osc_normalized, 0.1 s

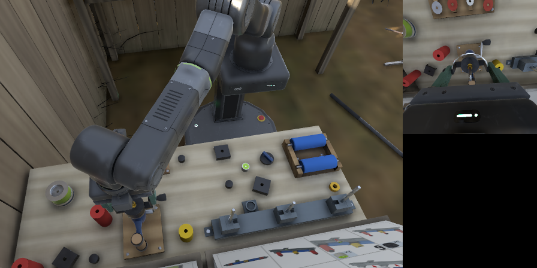R 631 -439 144, 0 0 -100, -4 100 0, 85. Camera 868 -321 750, -55 9 -83, 14 99 1

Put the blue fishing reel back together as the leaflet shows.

[0.000, 0.000, 0.000, 0.000, 0.000, 0.000, -0.85]
